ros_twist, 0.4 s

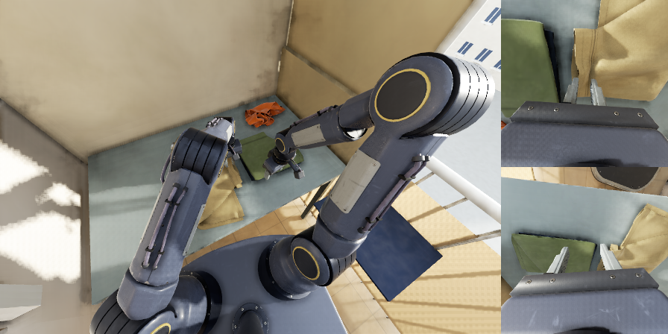R 386 -231 932, 17 6 -98, -35 94 0, 60. L 527 -82 868, 0 0 -100, -7 100 0, 22. Base. Camera 41 -24 1541, 54 -17 -83, -31 -95 0

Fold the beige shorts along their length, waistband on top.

right_twist: {linear: {x: 0.000, y: 0.000, z: 0.000}, angular: {x: 0.00, y: 0.00, z: 0.00}}
right_gripper: {position: 0.060}
left_twist: {linear: {x: 0.032, y: 0.005, z: -0.085}, angular: {x: 0.00, y: 0.00, z: 0.00}}
left_gripper: {position: 0.014}
cmd_vel: {linear: {x: 0.000, y: 0.000}, angular: {z: 0.000}}
